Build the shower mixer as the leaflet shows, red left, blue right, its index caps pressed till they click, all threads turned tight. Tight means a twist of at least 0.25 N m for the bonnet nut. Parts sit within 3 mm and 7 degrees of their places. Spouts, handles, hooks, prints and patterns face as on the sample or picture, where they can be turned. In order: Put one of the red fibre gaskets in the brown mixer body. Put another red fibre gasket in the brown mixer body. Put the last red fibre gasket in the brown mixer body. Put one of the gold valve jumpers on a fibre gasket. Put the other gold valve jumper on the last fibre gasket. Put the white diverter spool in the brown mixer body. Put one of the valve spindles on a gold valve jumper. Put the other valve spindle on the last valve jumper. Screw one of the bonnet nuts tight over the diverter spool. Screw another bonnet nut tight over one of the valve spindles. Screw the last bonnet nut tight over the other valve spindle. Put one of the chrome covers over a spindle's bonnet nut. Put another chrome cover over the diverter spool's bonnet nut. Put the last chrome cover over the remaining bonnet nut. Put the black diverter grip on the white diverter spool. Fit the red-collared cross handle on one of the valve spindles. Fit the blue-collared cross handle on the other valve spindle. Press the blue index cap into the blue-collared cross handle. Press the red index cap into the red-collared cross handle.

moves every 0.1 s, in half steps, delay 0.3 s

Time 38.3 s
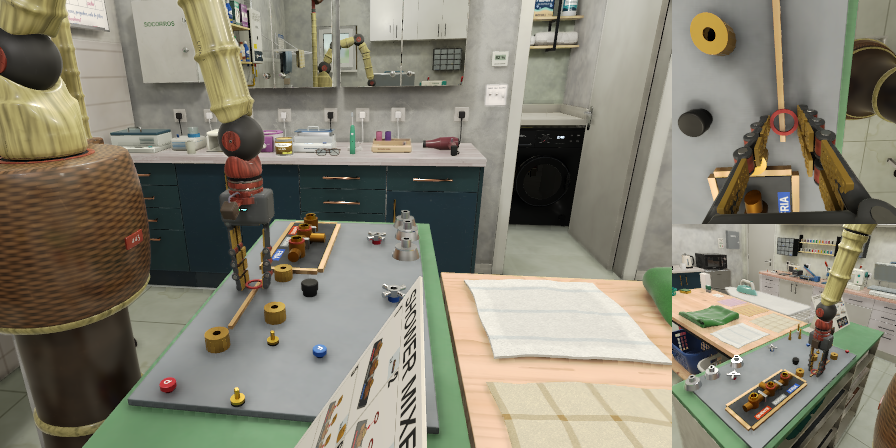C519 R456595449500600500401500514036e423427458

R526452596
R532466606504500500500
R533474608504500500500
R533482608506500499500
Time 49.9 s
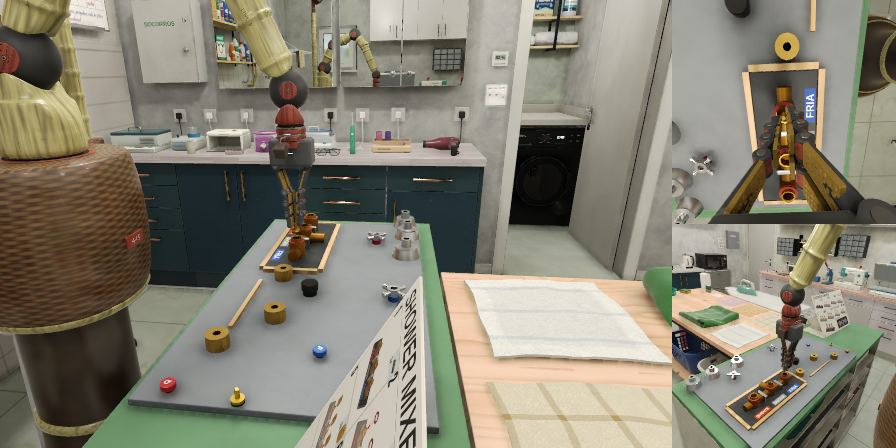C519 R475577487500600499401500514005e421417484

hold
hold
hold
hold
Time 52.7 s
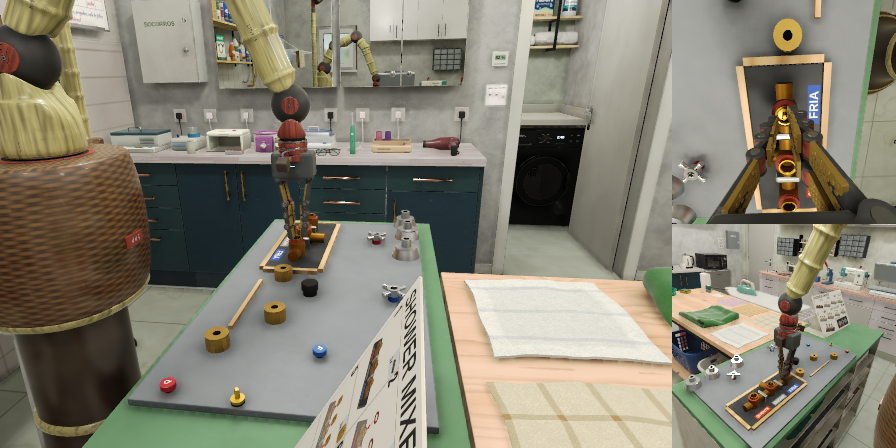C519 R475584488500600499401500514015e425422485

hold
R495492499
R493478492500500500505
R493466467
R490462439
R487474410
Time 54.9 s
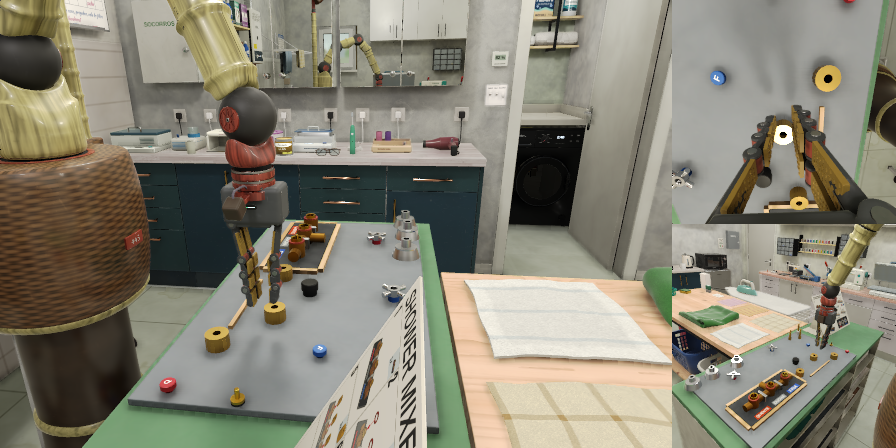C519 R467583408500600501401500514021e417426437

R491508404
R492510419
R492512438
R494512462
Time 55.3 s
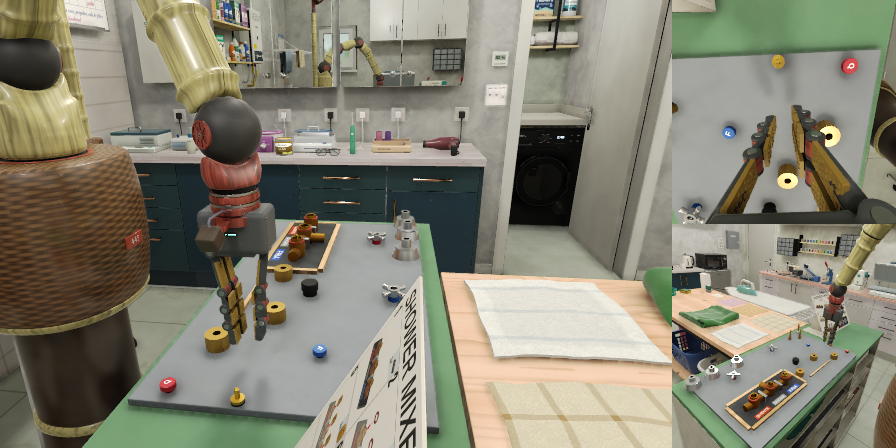C519 R465585386500600501401500514021e414432425

R496510481
hold
R498498501
hold
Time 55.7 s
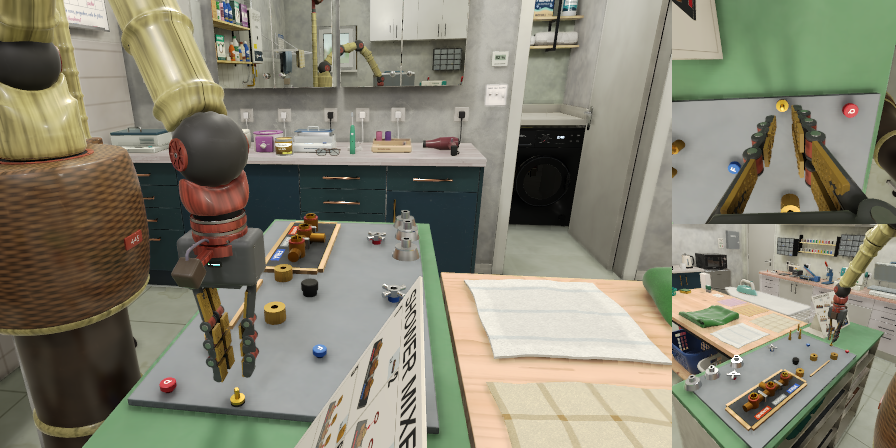C519 R464589372500600501401500514021e413438417

hold
hold
hold
R500496504
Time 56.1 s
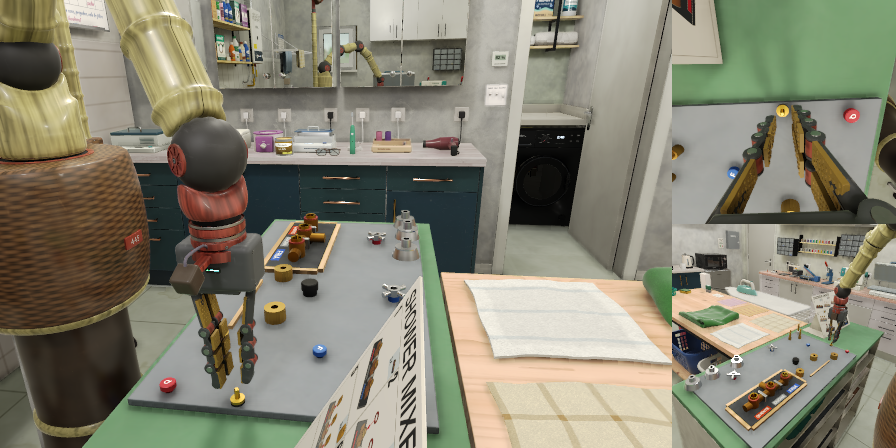C519 R464590371500600500401500514021e413439417

hold
hold
R498496504
hold
R499498503
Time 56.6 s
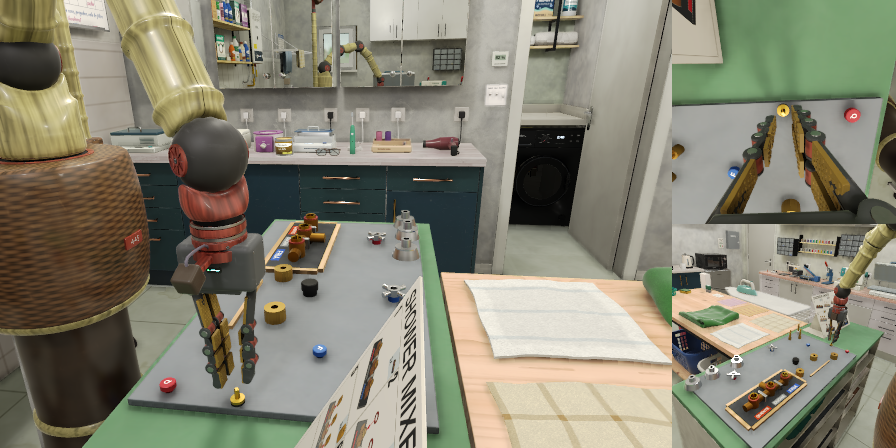C519 R464590371500600500401500514021e414439417

R499506503
R499516503500500500479
R498522501
R500518500
Re517512490
R498500504
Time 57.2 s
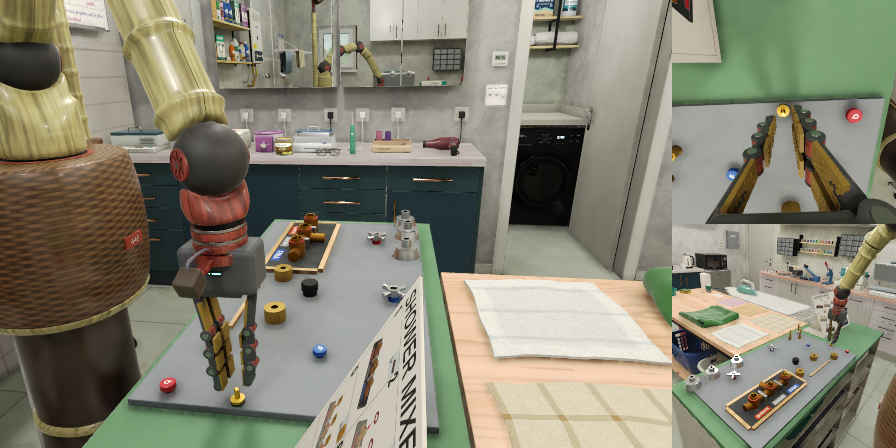C519 R464592371500600500401500514021e414440416

hold
hold
hold
hold
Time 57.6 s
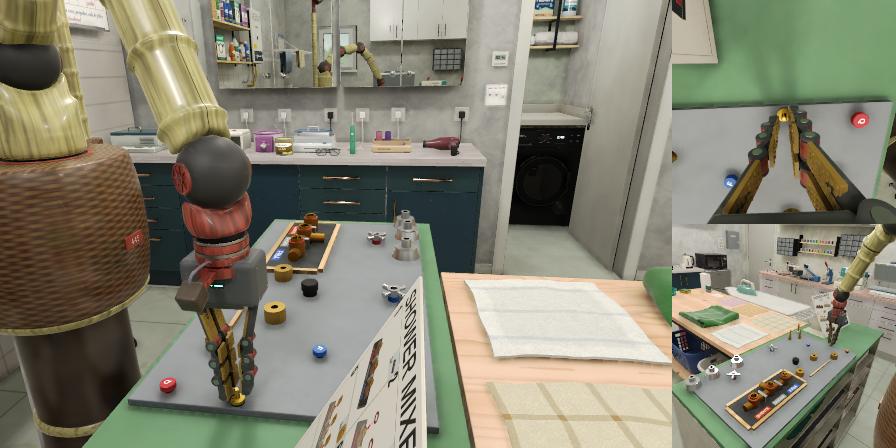C519 R464595371500600500401500514008e415442415

R500484507
R500472516
R502460543
R504458571
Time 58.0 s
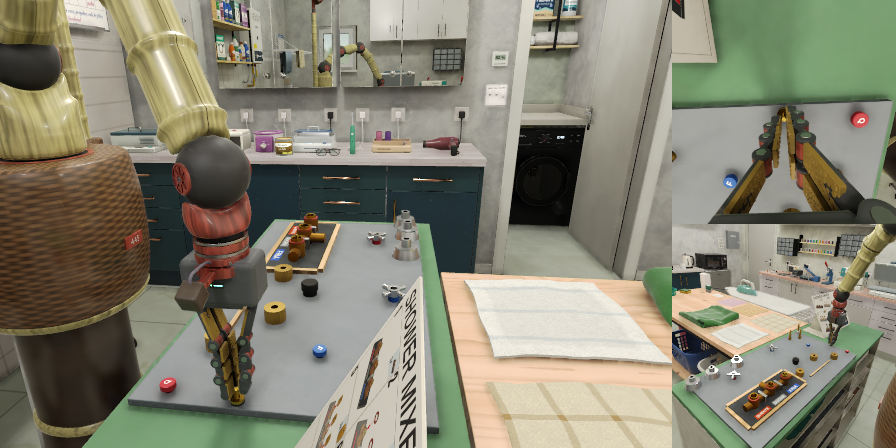C519 R464595371500600500401500514006e415442415

R509460596
R510466610
R509472615
R510474612
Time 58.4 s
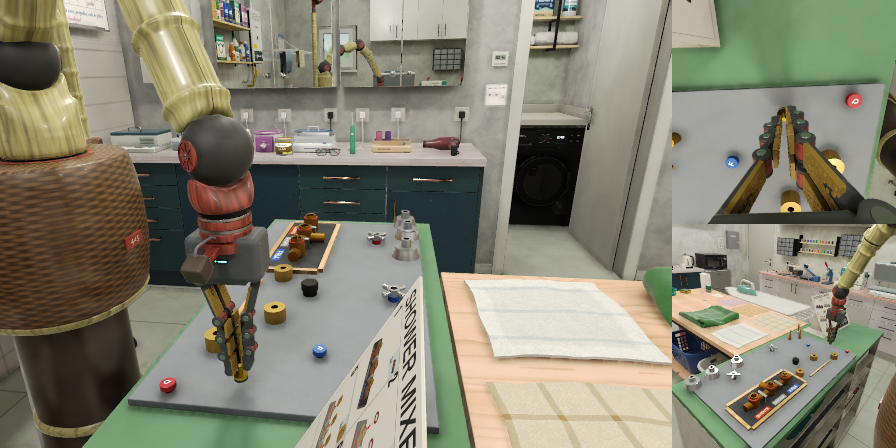C519 R465588379501600500401501514005e415435421

R510478612
R511478614
R511480614
R510482617
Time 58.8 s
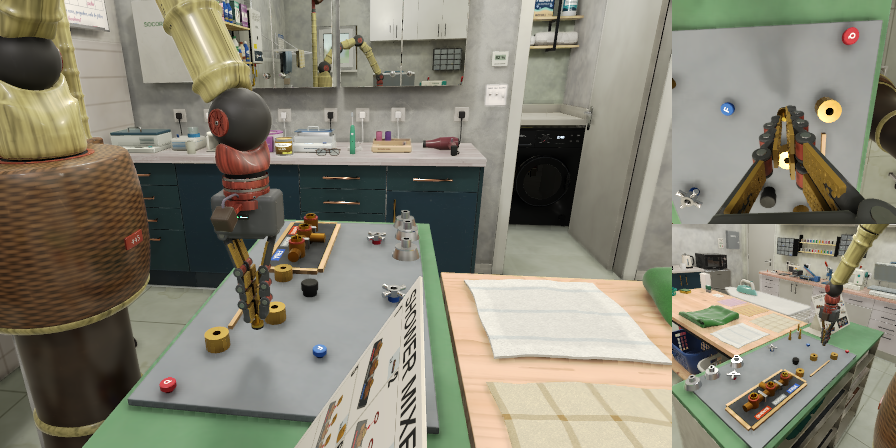C519 R467583401500600499401500514005e416426434

R510482617
R512482616
R511484614
R511486614
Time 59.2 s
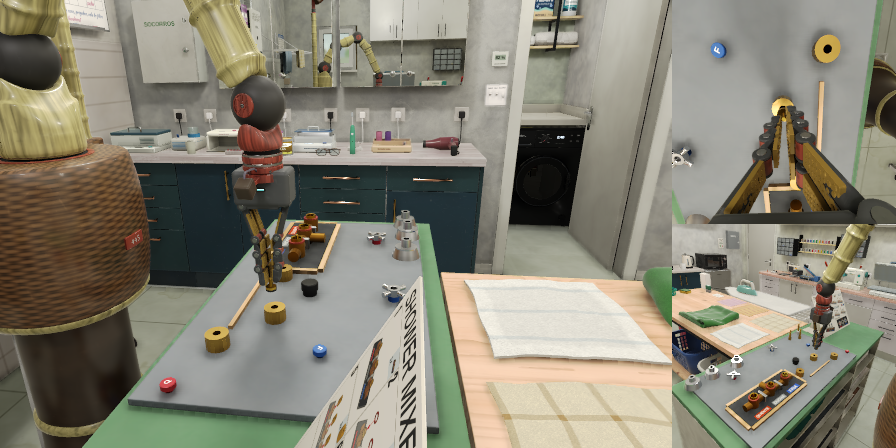C519 R470579425500600499401500514005e418420448

R511486614
R510486612
R509488611
R509488608
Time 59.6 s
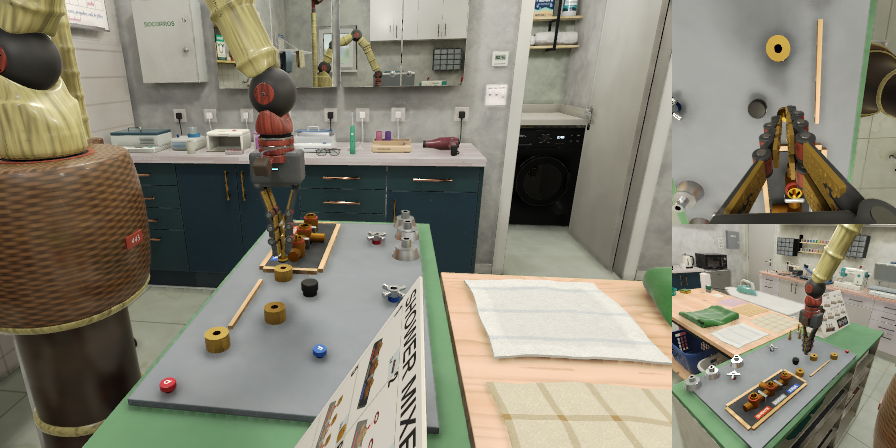C519 R472576448500600499401500514005e419417462

R510488605
R510490605
R510492601
R509492599
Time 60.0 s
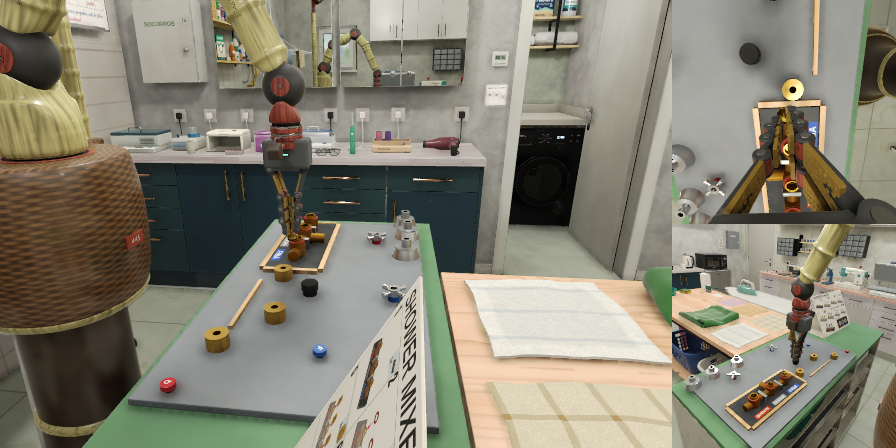C519 R475574471500600499401500514005e419415476

R509492596
R509494596
R509498592
R507500588
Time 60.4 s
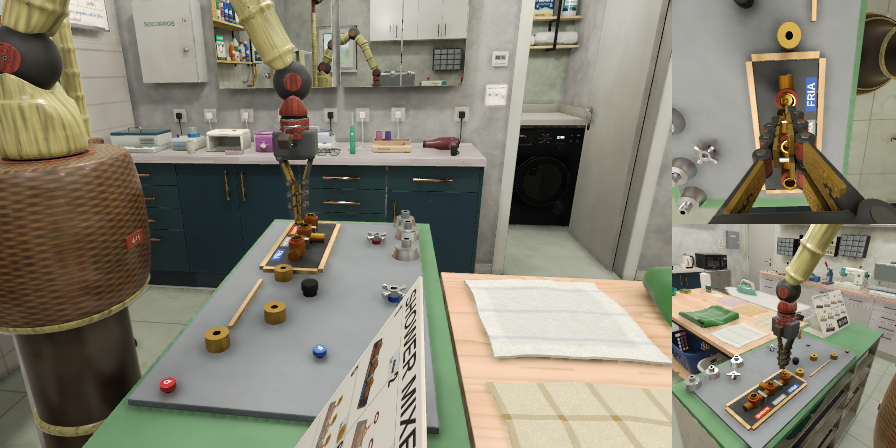C519 R477573492500600499401500514005e419415488

R508502586
R508506581
R507512572
R504518558
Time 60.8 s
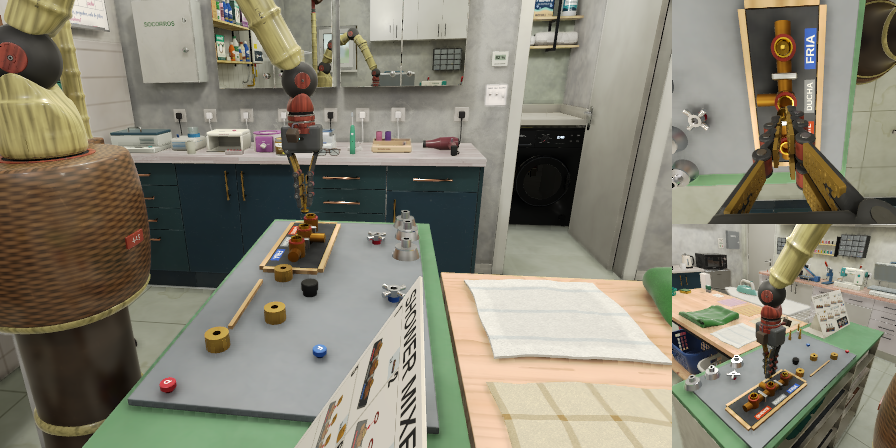C519 R479573512500600499401500514005e420417499

R502518536
R500516516
R498508504
R496502498502500499500
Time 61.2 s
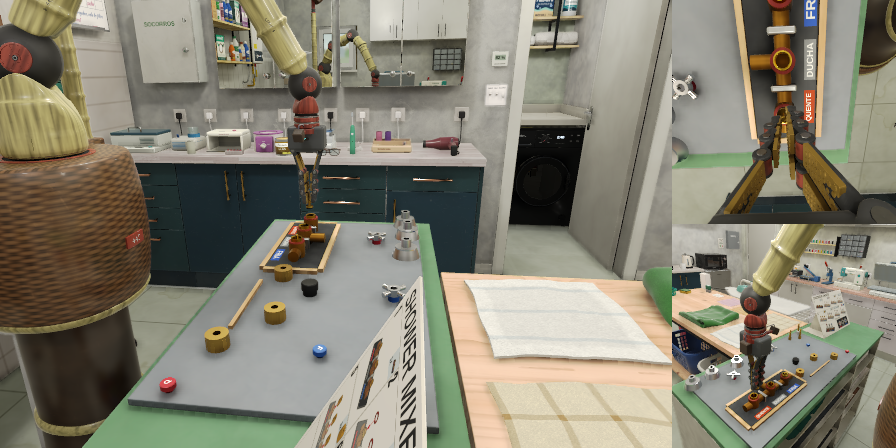C519 R481576527500600499401500514005e421421507

hold
hold
R497496499
hold
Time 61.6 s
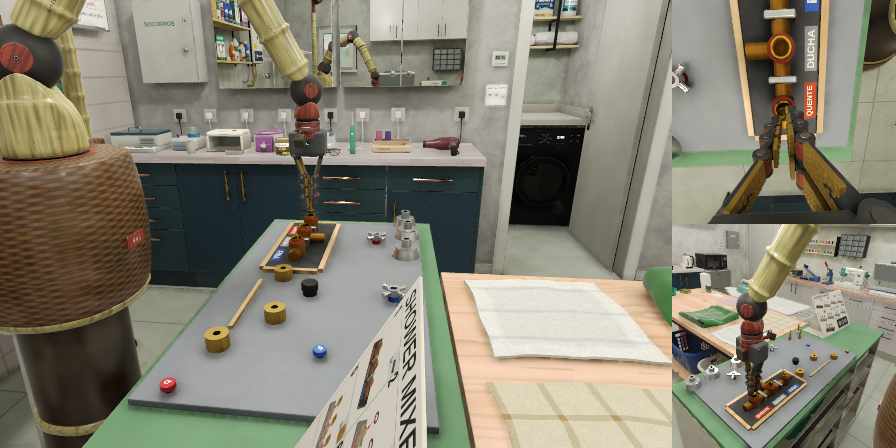C519 R481579530500600500401500514005e423423509

hold
R497496495
hold
hold
